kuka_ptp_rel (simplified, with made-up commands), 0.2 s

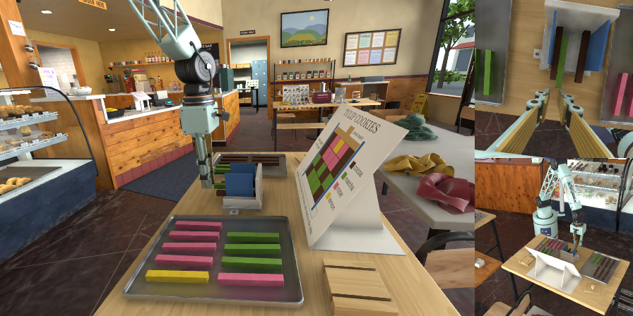R joints -26 34 109 -1 36 60, 678 311 57, 1 0 -100, -56 -83 0, 21. Torso joints 58. Base. Camera 489 -356 367, 38 86 -33, 90 -42 -5

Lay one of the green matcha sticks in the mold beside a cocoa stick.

PTP_REL {A1 0.69, A2 0.52, A3 -1.27, A4 0.01, A5 0.74, A6 -0.70}
